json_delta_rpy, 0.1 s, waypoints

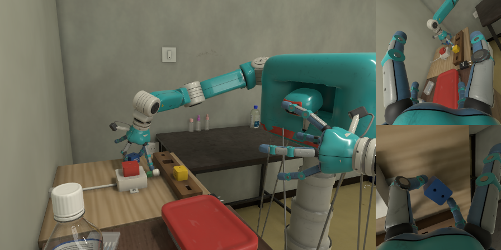R 608 -295 39, 16 -30 -94, -88 -47 0, 54, tips 0 -33 123, 94 0 111, 0 34 123, -92 0 112. L 438 223 224, 27 -96 -7, -96 -27 -3, 126, tips 0 73 123, 73 0 123, 0 -73 123, -73 0 123. Base. Camera 838 573 383, -45 -86 -25, -89 46 1

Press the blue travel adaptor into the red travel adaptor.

{"right": {"position": {"x": 0.0, "y": 0.2, "z": -1.6}, "rotation": {"roll": 0.0, "pitch": -0.6, "yaw": 0.1}, "grip": 0.40, "thumb": {"thumb_x": 0.0, "thumb_y": 3.6, "thumb_z": 0.0}, "index": {"index_x": 3.1, "index_y": 0.0, "index_z": -3.1}, "middle": {"middle_x": 0.0, "middle_y": -3.3, "middle_z": 0.0}, "ring": {"ring_x": -3.7, "ring_y": 0.0, "ring_z": -3.4}}, "left": {"position": {"x": -0.4, "y": -0.1, "z": 0.6}}}
